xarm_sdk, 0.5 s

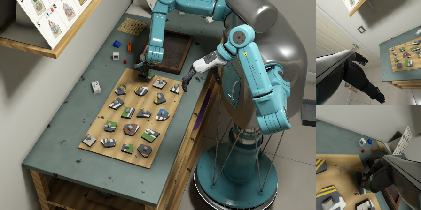R 475 -239 56, 0 0 -100, 6 -100 0, 4, tips 15 33 124, 16 60 125, 7 43 73. L 388 310 475, 0 0 -100, -100 0 0, 96, tips 15 12 123, 21 -106 124, 4 -106 125. Base. Camera 781 1353 1509, -16 -68 -72, -98 21 2
right.set_servo_cartesian([475.1, -239.3, 55.7, -179.9, 0.0, 3.6])
right.set_gripper_position(39)
right.move_thumb(15.1, 32.5, 124.1)
right.move_index(15.5, 60.3, 125.1)
right.move_middle(6.5, 43.5, 72.9)
left.set_servo_cartesian([387.8, 310.4, 475.0, 179.8, 0.0, -90.1])
left.set_gripper_position(850)
left.move_thumb(15.2, 12.0, 123.1)
left.move_index(21.2, -105.7, 124.2)
left.move_middle(4.1, -106.2, 125.3)
base.move(0.0, 0.0, 0.0)

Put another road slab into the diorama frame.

right.set_servo_cartesian([418.7, -271.4, 119.8, -180.0, 0.2, -19.7])
right.set_gripper_position(20)
right.move_thumb(15.3, 33.9, 123.7)
right.move_index(15.5, 59.2, 124.7)
right.move_middle(6.5, 43.9, 71.8)
left.set_servo_cartesian([387.6, 310.4, 475.1, 179.8, 0.0, -90.1])
